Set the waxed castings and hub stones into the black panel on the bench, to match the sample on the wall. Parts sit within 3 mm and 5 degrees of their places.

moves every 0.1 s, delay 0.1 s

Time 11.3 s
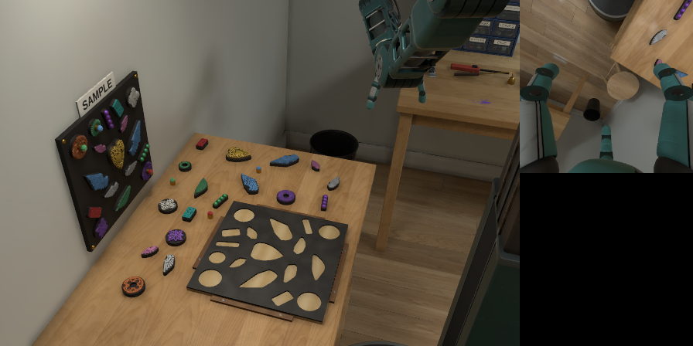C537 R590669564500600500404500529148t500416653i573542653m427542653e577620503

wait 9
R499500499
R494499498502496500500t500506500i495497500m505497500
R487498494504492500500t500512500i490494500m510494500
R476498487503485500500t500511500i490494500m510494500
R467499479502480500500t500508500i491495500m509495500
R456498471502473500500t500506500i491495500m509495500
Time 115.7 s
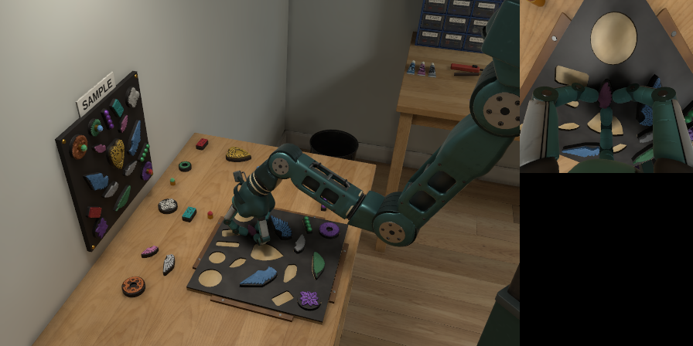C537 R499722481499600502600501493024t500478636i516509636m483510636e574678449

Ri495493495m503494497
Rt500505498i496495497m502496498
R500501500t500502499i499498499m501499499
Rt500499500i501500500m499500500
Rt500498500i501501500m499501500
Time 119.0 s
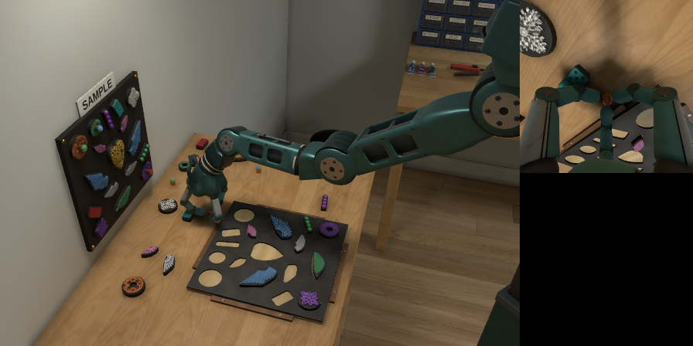C537 R471723500500600500600500496022t500481636i517510635m484509635e545653467

Rt500502499i497498499m503498499
Rt500499501i502501502m498501502
Rt500501501i499500502m501500502
Rt500504501i497498501m503498501
Rm504498500
Rt500505500i496497500m504497500
Rt500504500i500500501m499500500
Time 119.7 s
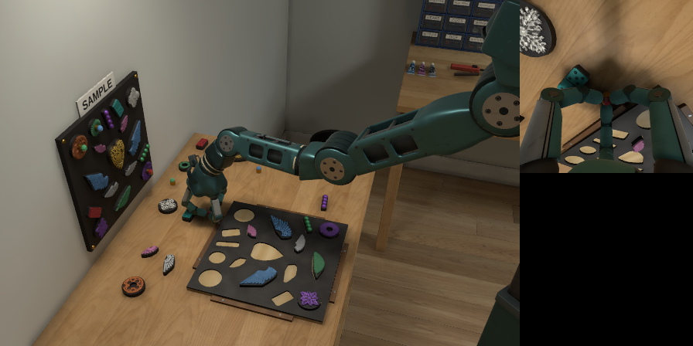C537 R471723500500600500600500496012t500486636i512507636m488507636e545653467

Rt500499500i499500500m501500500
Rt500501498i496498497m504498497
Rt500503497i493496495m508496495
Rt500504497i493496495
hold
R500499500
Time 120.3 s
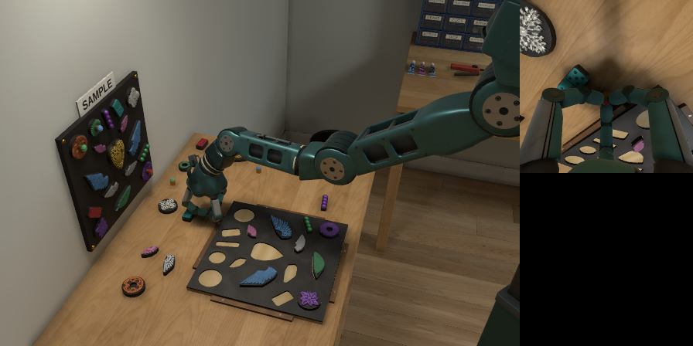C537 R471723500500600500600500496010t500487636i511507636m489506636e545653467

R500492500t500504498i493496495
R502484500m507496495
R508476499500499500500
R519473496500498500500
R537480492500496500500t500504497i492496494
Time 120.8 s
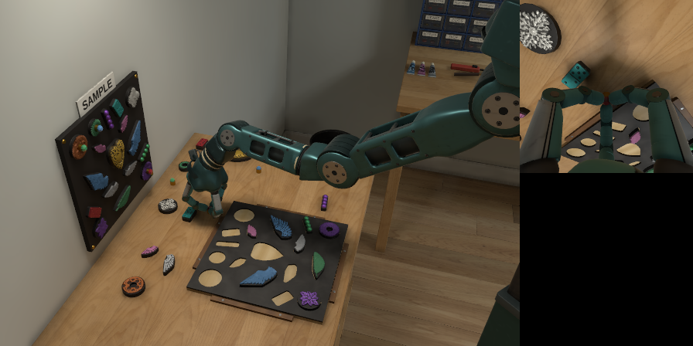C537 R472717500499600500600501497009t500487636i511507636m489506636e547656466

R553490489500494499500
R564498486500493499500
R566500485499493499500
R567501485499493499500
R565500486499493499500
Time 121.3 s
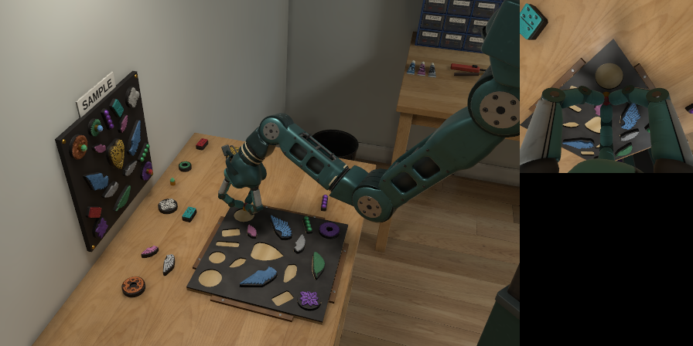C537 R498712495499600501600501506009t500487636i511507636m489506636e567673458

R566501486499493499500
R566501486499493499500
R562501486500493499500
R555502488500494498500
R544504490499495498500
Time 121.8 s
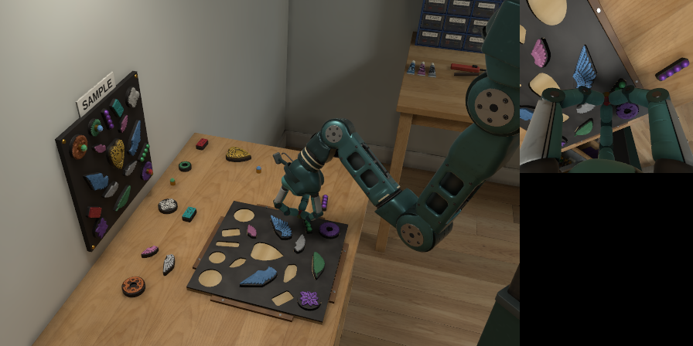C537 R531712488498600501598502518009t500487636i511507636m489506636e589683447

R533506493499496499500
R519508496
R508509499
R502507500
hold
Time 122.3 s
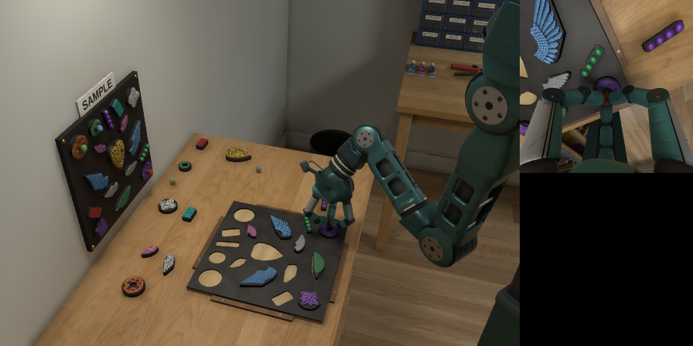C537 R545715485499600500597501524009t500487636i511507636m489506636e598684440

hold
hold
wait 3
R500503500
R501506500
R501508500
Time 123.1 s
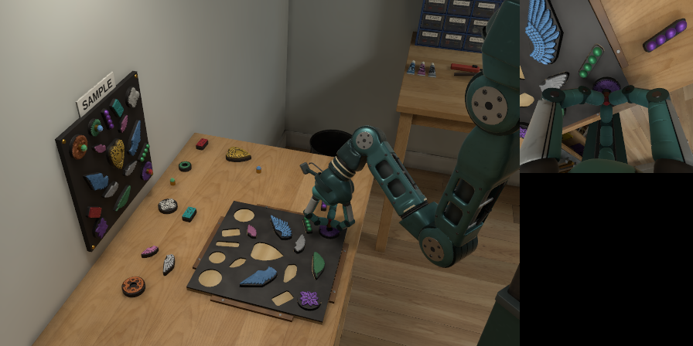C537 R545716485499600500597500524009t500487636i511507636m489506636e598684439

R500507500
R500506500
R500505500
hold
hold
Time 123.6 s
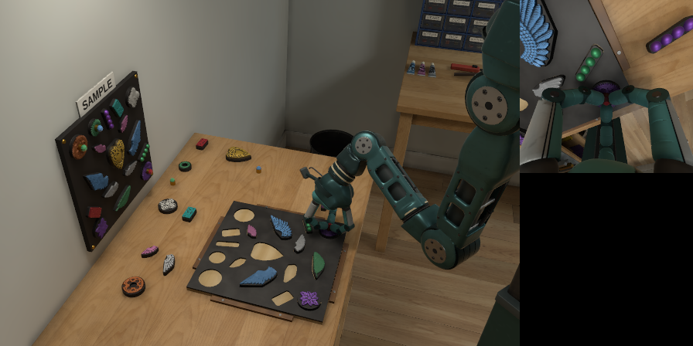C537 R546719485500600500597500524009t500487636i511507636m489506636e599684438

hold
Rt500502499i496498497m504498497
R500501500t500501500i499500500m501500500
Rt500499500i501500500m499500500
R500498499t500498500i502501500m498501500
R500492499t500497500i502501500m498501500
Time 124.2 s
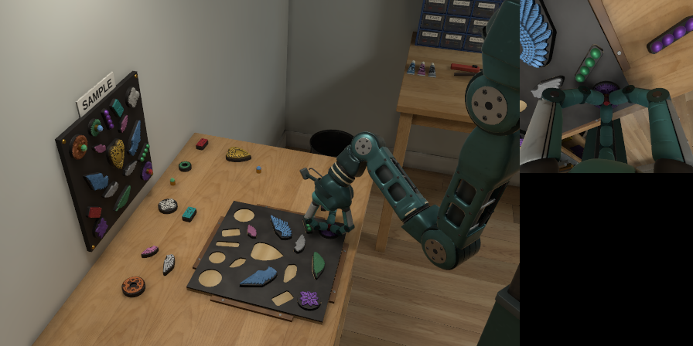C537 R546720485499600500597500524011t500487636i512507637m488507637e599684438

R500485502t500497500i503501500m497502500
R500482514500499500500t500494500i505503500m495503500
R501483527500498500500
R501489544500496500500m497502500
R501496556500495499500
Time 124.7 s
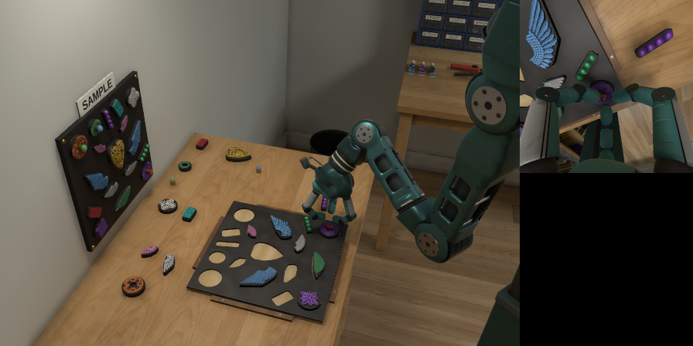C537 R546713490499600500597501525023t500480636i517510636m483510636e595684444

R501501558500495499500
R501504551500496500500
R502510536
R501515522501498500500
R501515510
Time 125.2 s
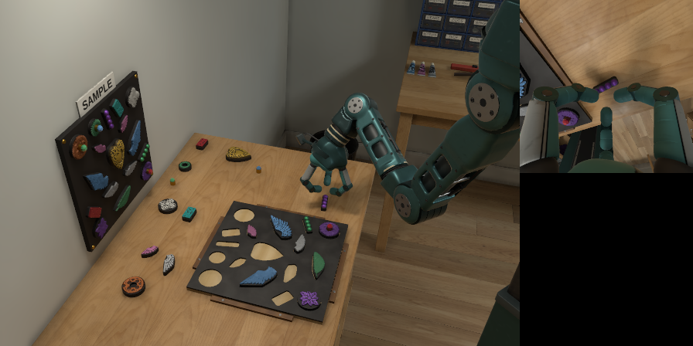C537 R546714515500600499595501532025t500479636i518510637m482510636e588678464

R500511504
R500506500
hold
hold
hold
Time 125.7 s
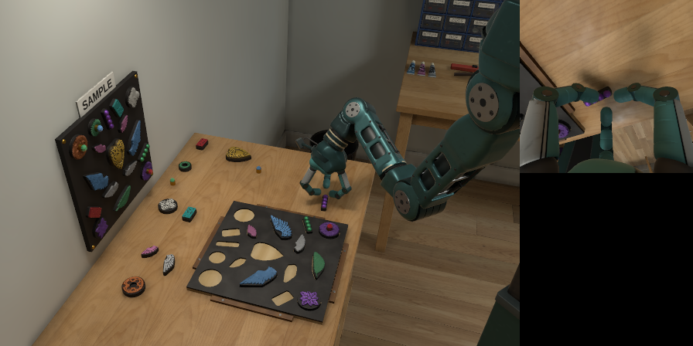C537 R546719518500600500594500533026t500479636i518510637m482510636e588677465

hold
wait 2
R500507499
R499513498
R499514498
R500509500
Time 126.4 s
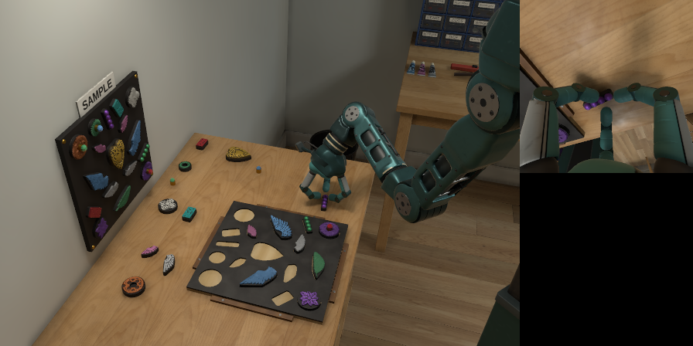C537 R546722517500600500594500533026t500479636i518510637m482510636e589678464

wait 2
R500500500
hold
Rt500503501i497499500m502499500
R500501500t500505501i496497500m504497500
R500502500t500505500
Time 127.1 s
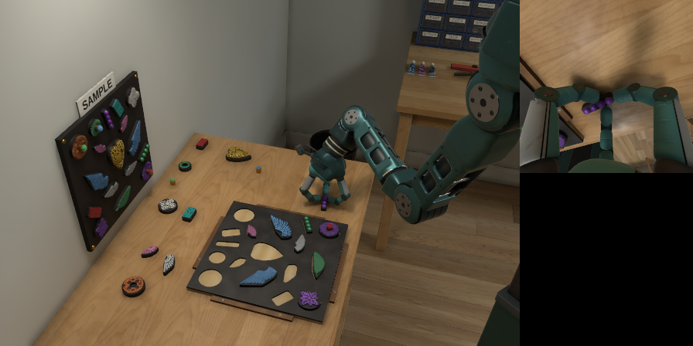C537 R546724517500600500594500533023t500481637i517510637m483510637e589678464

Rt500505500i495497500m504497500
Rt500502500i495497500m501500500
Rt500501498i498499498m503498498
Rt500503496i496498496m507496495
hold
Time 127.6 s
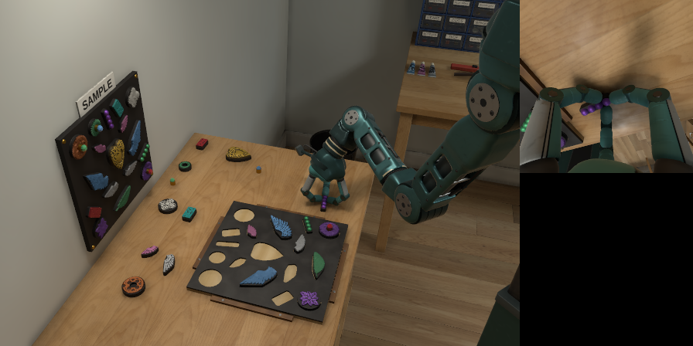C537 R546724517500600500594500533016t500484637i512507636m485509637e589678464

hold
hold
R500499500i498499499
R500492500m507495495
R499483501500499500500t500505497m506495495
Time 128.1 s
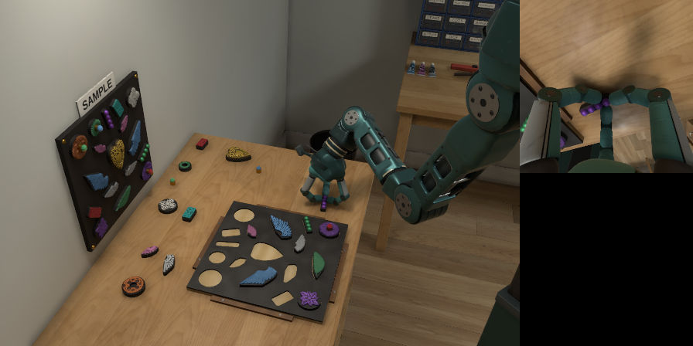C537 R546724517500600500594500533015t500483636i512507635m485508637e589678464

R496471503502495501500m506495495
R491464506505489502500m506495495
R480469514512478504500m507495495
R468479523519468505500i497498499m507494495
R460487530525464505500m507494494
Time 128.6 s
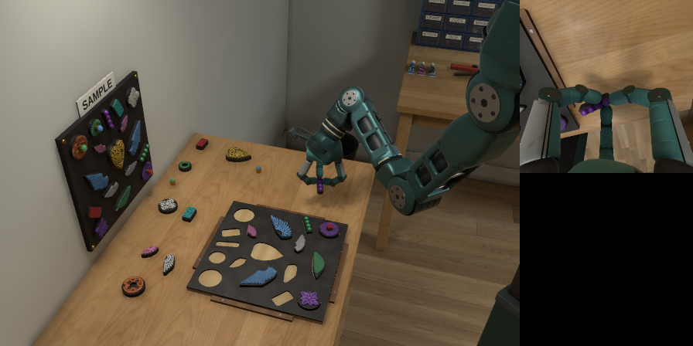C537 R540710522494599512585499553015t500483636i512507635m486508637e586676468

R457490534529465505500t500506496i497498498m507494494
R456492532531467505500m507494494
R455492526532467504500m507493494
R457494511528465498500i498498499m507493494
R460496497523462492500m507493494
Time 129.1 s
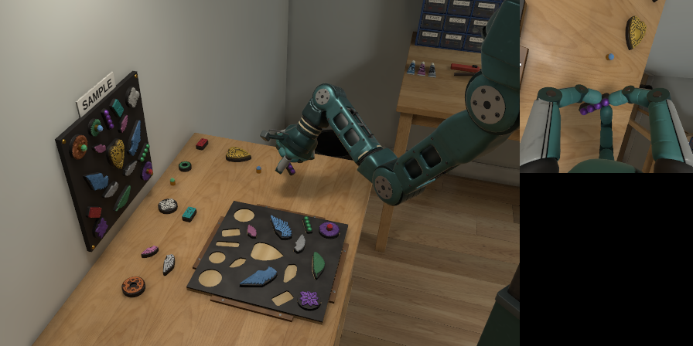C537 R517705537468581549542466584014t500483636i511506635m486508636e578672472

R462498486520461487500m507493493
R463499481518460485500i498498499m507493493
R465499477518460484500i498498499m507493493
R467499475517461484500i499498500m507492494
R468500473518461484500m507492494
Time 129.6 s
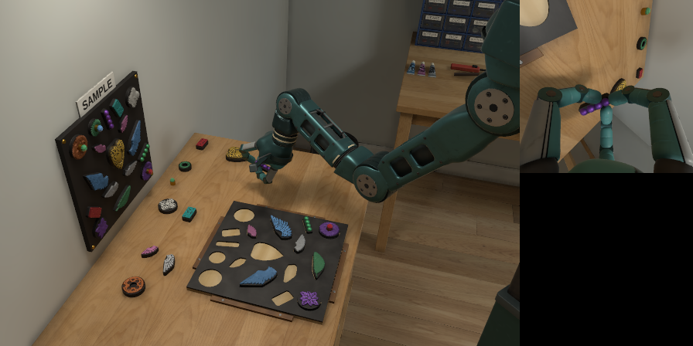C537 R498704529452574547472436571015t500483636i511506635m486508636e567668470

R468499472518461484500m507492493
R469500471519461484500m507492493
R471500471519461485500t500507495m507492493
R475500470519461485500i499499499m507492494
R478500469518461484500t500506496i499499499m507492494
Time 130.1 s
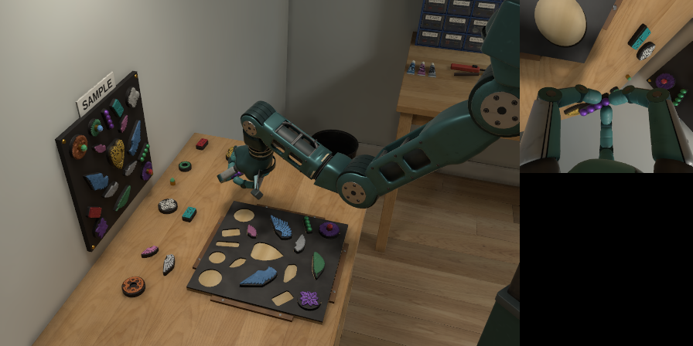C537 R482704514443575535423437510015t500483636i511507636m486508636e557665463

R483501468517461483500i499499499m507492494
R487502468516461482500m507492494
R493503468515461480500i500499500m507492494
R499504469513461479500i500499500m507492494
R506504470510461478500i500499500m507492494
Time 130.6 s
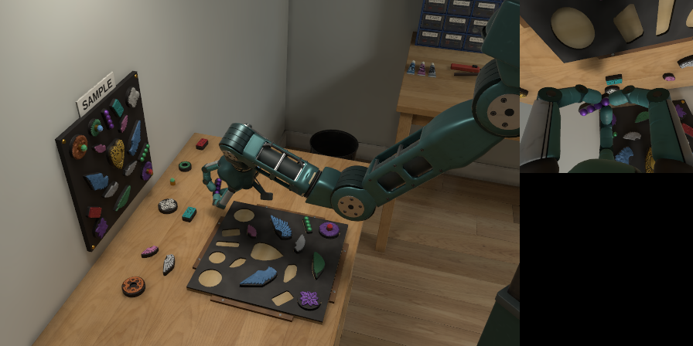C537 R476705497450584519426470440015t500483636i511507636m486508636e552665453

R512505471508461477500i500499500m507492494
R519507472506462476500i500499500m507492494
R524508472503462475500i500499500m507492494
R525508474501461475500i500499500m507492494
R520507477500460478500i500499500m507492494
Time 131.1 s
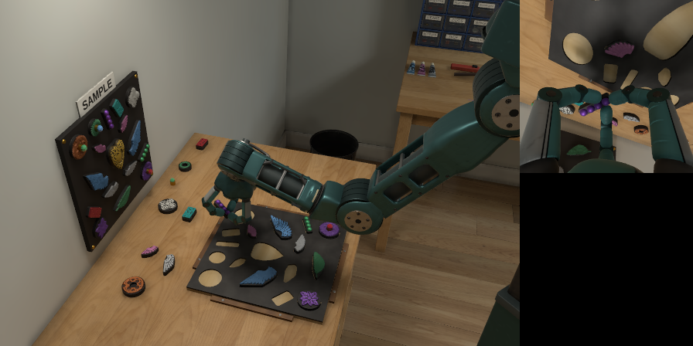C537 R485708482481598505477500403015t500483636i512507636m486508636e554668447

R510506481500461485500i500499500m507492494
R500506484500464492500i500499500m507492494
R495512489499472496500i500499500m507492494
R495518493499481498500i500498500m507492494
R497518497500490500500i500498500m507492494
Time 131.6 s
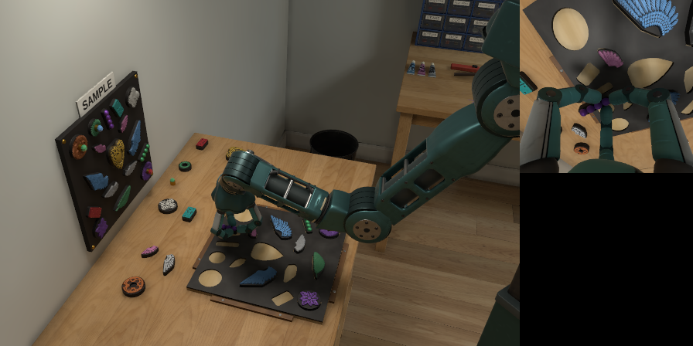C537 R488713474500600500537500407015t500483636i512507636m486508636e557671443

R499512499i500498500m507492494
R500506500i500498500m507492494
Ri500498500m507492494
Rt500507495i500498499m507492493
Ri500498499m507492493
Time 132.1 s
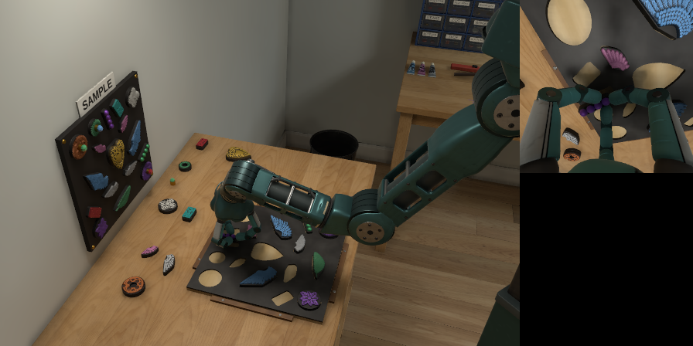C537 R488718473500600500542501409015t500483636i511507636m486508636e559672443

Ri501498500m507492494
Ri501498500m507492494
Ri501498500m507492494
Ri501498500m507492494
Ri501498500m507492494
Ri501498500m507492494
R500500500500499499500i501498500m507492494
R502504500500499497500i501498500m507492494
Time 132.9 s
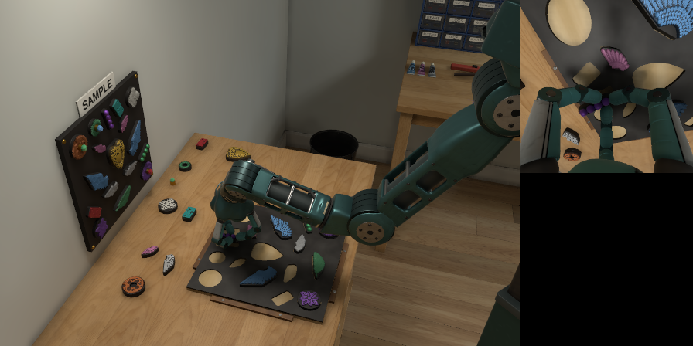C537 R488718473499600500542501409015t500483636i512507636m486508636e559672443

R504507499500500496500t500504497i501499500m505494496
R504509499500500497500i501499500m505494496
R501507499t500505496i501499500m505494495
R501506500i501499500m505494495
R500505500t500504498i498499498m504496497
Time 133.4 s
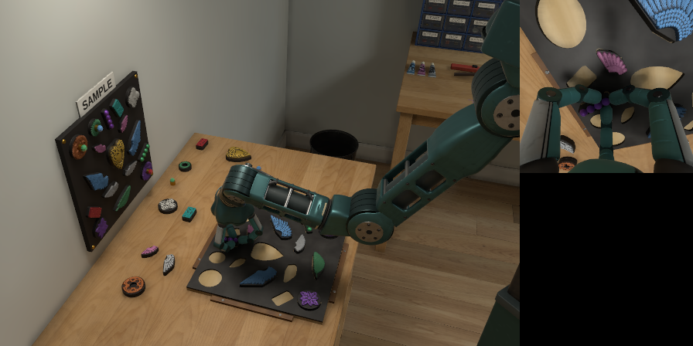C537 R489721473504600500542499409015t500483636i512507636m486508636e558672443

Rt500503498i499499498m503497497
Ri500500499m503496497
Rt500504498i499500500m504496497
Rt500505497i499499499m505495496
Rt500504498m503496497
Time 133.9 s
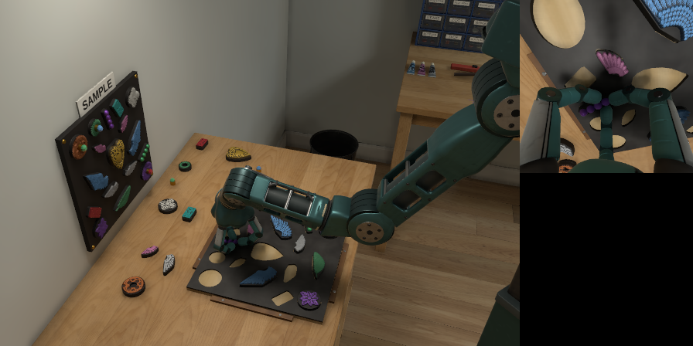C537 R489722473504600500542499409015t500483636i511507635m486508636e558672443

Rt500501499i500500499m501499499
R500501500t500499500i501500500m499500500
Rt500498500i502501501m499501500
R500499500t500497500i503501501m498501500
R500492500t500497500i503502500m497502500
R500483500t500495500i507504501m495503500
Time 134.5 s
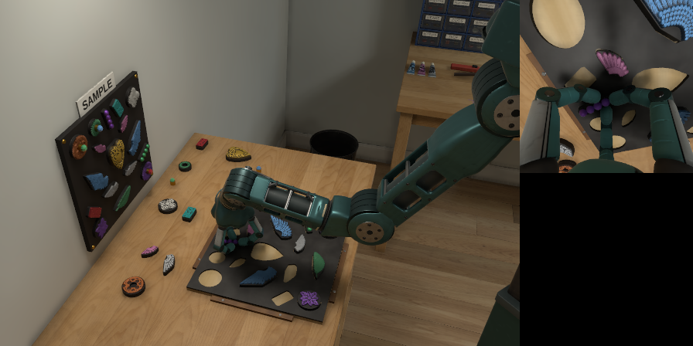C537 R489722473504600500542499409018t500481636i513507635m484509636e558672443

R499473497499498500500
R497468490499494500500
R490471473499486500500i502501501
R485480456499477500500i501501501
R482490445499471501500
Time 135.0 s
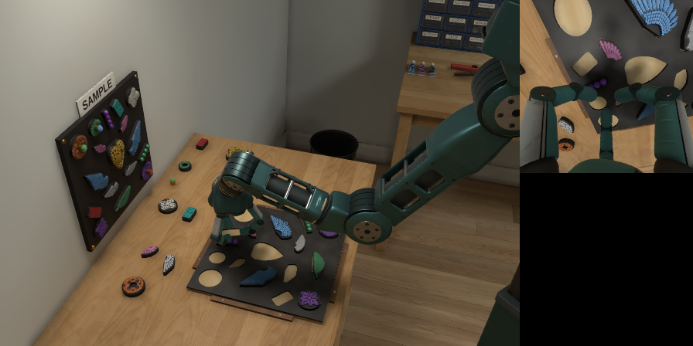C537 R487710468503600500551498414030t500476636i519511636m480512636e556671442

R481497442499469502500
R481500442499469502500
R481500443499470502500
R482500446499471501500
R484501452499474501500
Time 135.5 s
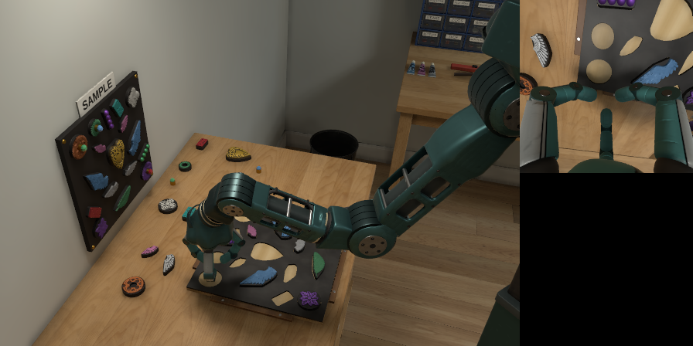C537 R478707439501600500587499452031t500476636i520511636m479512636e555671432

R487500461499480501500
R491500470500485501500
R494499481500490501500
R496499489499493501500
R498500495
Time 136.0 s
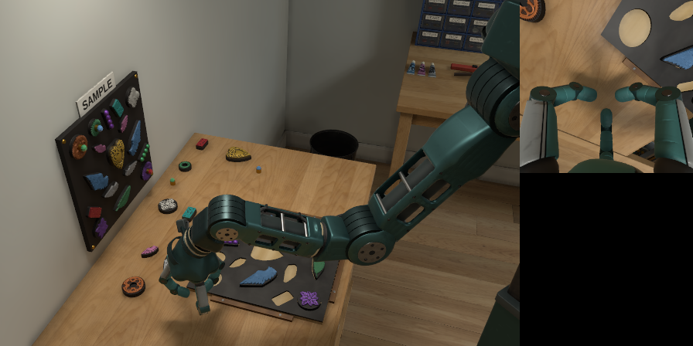C537 R472707421500600501599500483031t500476636i520511636m479512636e552668426

hold
hold
hold
B503500500
B512500500
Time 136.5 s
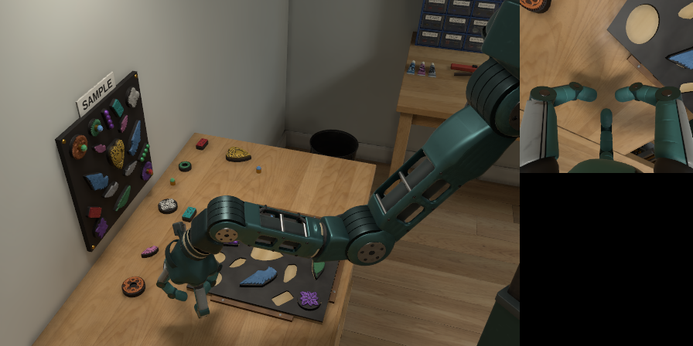C537 R472707419500600500599500486031t500476636i520511636m479512636e552668426

B526500500
B540500500
B551500500
B560500499
B565500499
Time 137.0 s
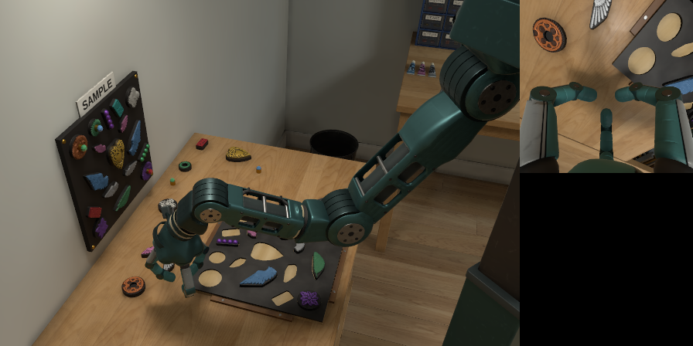C537 R462707434500600500599500486031t500476636i520511636m479512636e544668438

B566500499
B563500500
B558500499
B551500499
B540500499
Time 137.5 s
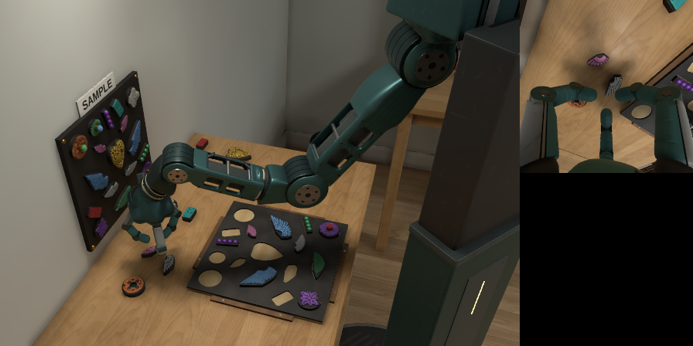C537 R444707462500600500599500486031t500476636i520511636m479512636e526668466

B526500500
B512500500
hold
hold
hold
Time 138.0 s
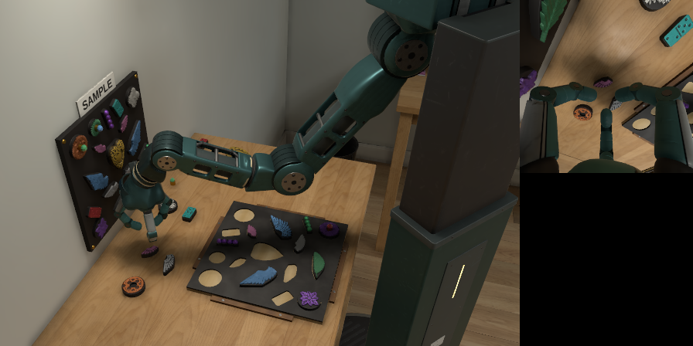C537 R439707469500600500599500486031t500476636i520511636m479512636e520668476

hold
hold
R498508501
R498515500
R498522500
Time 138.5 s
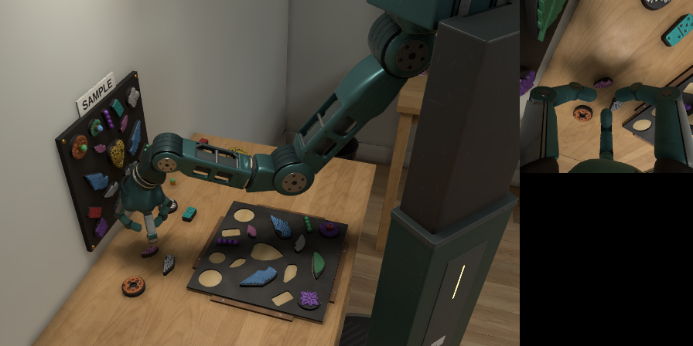C537 R439709470500600500599500486031t500476636i520511636m479512636e520668476

R499525501500499500500
R499521501
R499513501
R500505500
hold
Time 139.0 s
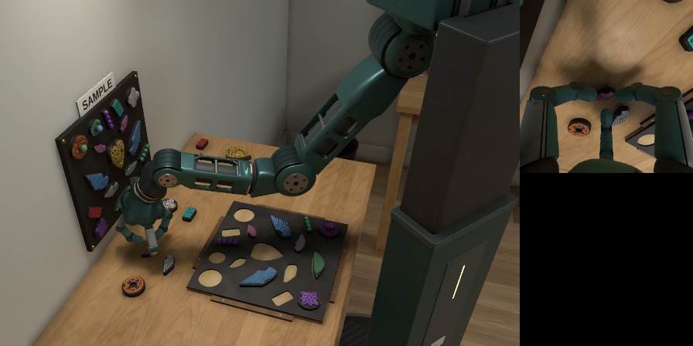C537 R438719470500600500599500487031t500476636i520511636m479512636e521669476

hold
hold
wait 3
R500506499500501500500
R500512499
R500513499500501500500
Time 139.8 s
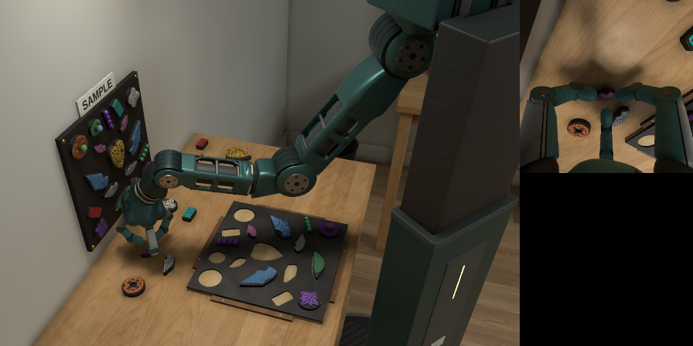C537 R439719470500600500599500486031t500476636i520511636m479512636e521669476

R500509500
R500505500
hold
hold
hold
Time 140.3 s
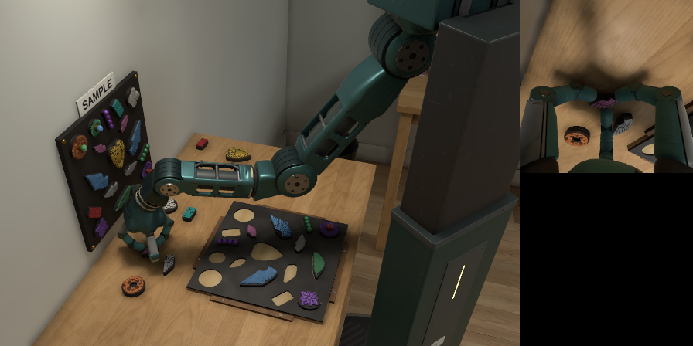C537 R439724469500600500599500485031t500476636i520511636m479512636e521669476

R500501500t500505500i496498500m504498500
hold
R500501500t500505500i496497500m504498500
Rt500504500i496497500m504498500
Rt500501500i496497500m504498500
Rt500500499i498499498m502499499
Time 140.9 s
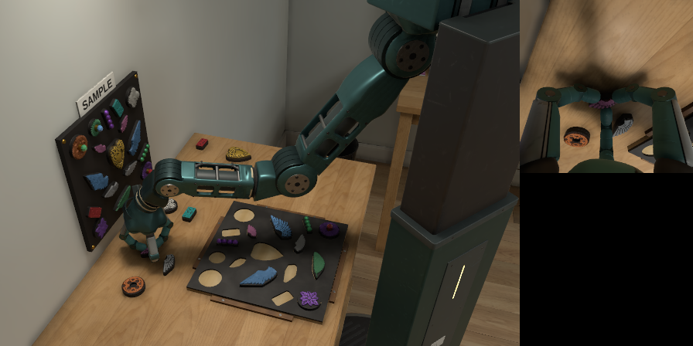C537 R439724469500600500599500485021t500481637i516509637m483510637e521669476

Rt500502497i495497496m505497496
Rt500504496i494496494m507496494
Ri494496495m507496495
R500499501
R501493501i495497497
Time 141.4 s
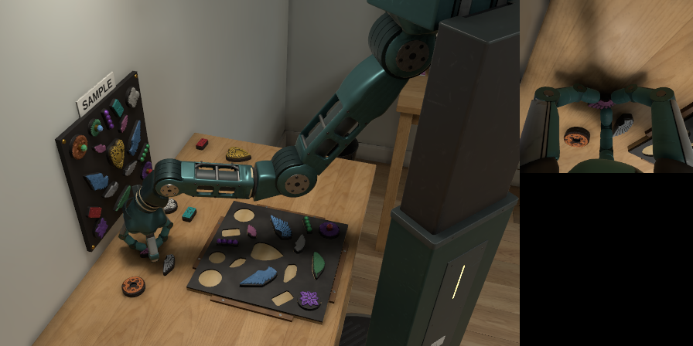C537 R438724469500600500599500485021t500481636i515508636m483510636e521669476

R501485500
R507477499
R515473497
R532479494m507495495
R547488490t500505497m508495494
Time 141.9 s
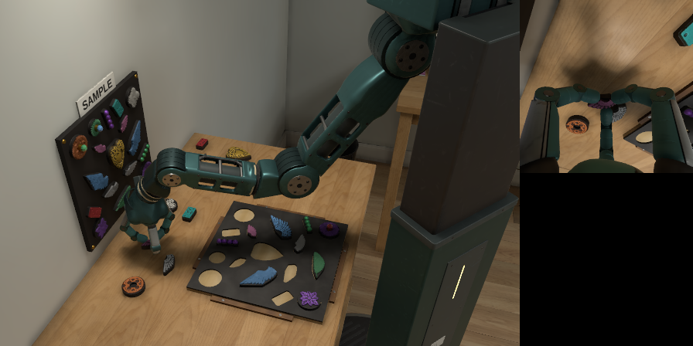C537 R441716469499600500599500485021t500481636i515508636m483510636e524671476

R557496489500499499500
R559498488m508495494
R558500488500499499500
R557501489
R553502490
